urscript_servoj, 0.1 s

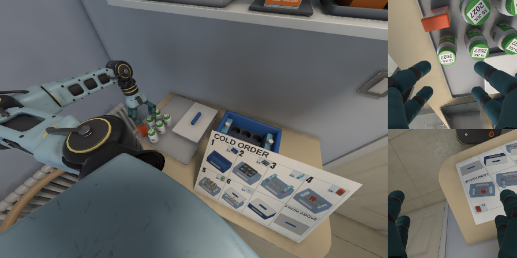R joints 116 68 -82 120 116 -112 -32, 353 -259 388, 0 0 -100, 0 100 0, 112, tips 19 -66 131, 19 66 131, -19 66 131, -19 -66 131. L joints 93 127 -99 115 -81 86 -8, 226 508 167, 2 -23 -97, 100 7 1, 51, tips 19 34 131, 19 -34 131, -19 -34 131, -19 34 131. Torso joints 783. Base. Head 46 53. Camera 103 54 625, 42 43 -80, 72 -70 0
servoj([2.0331, 1.1879, -1.4317, 2.0928, 2.0322, -1.9607, -0.5605]) # right
rq_move(0) # right
set_thumb([0.019, -0.066, 0.131]) # right
set_index([0.019, 0.066, 0.131]) # right
set_middle([-0.019, 0.066, 0.131]) # right
set_ring([-0.019, -0.066, 0.131]) # right
servoj([1.6216, 2.2121, -1.7206, 2.0119, -1.4108, 1.5095, -0.1475]) # left
rq_move(139) # left
set_thumb([0.019, 0.034, 0.131]) # left
set_index([0.019, -0.034, 0.131]) # left
set_middle([-0.019, -0.034, 0.131]) # left
set_ring([-0.019, 0.034, 0.131]) # left
set_torso([0.783])
set_base([0.000, 0.000, 0.0000])
set_head([0.8015, 0.9237])

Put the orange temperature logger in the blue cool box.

servoj([2.0338, 1.1870, -1.4315, 2.0914, 2.0320, -1.9617, -0.5608]) # right
servoj([1.6149, 2.2538, -1.7731, 1.9298, -1.4313, 1.4864, -0.2893]) # left
rq_move(138) # left
set_index([0.019, -0.034, 0.130]) # left
set_middle([-0.019, -0.035, 0.131]) # left
set_head([0.8002, 0.9231])
